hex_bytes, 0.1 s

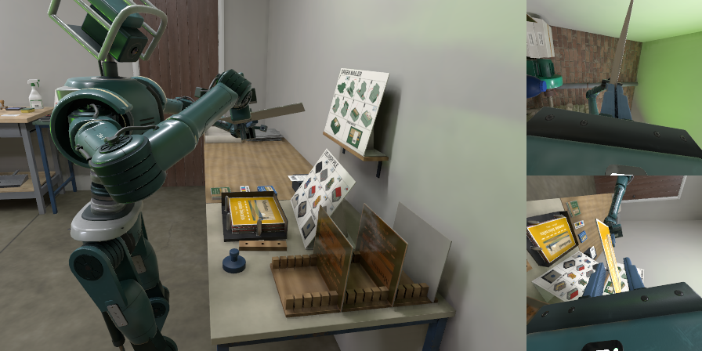R -57 130 914, 2 30 95, -20 -93 30, 33. L -25 213 1143, 32 -34 -88, -19 -94 29, 2. Base. Camera 651, 1 34 94, 100 -4 0

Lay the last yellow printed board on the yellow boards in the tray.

800800800800800800B29800800800800800800FFF7FE8018C5
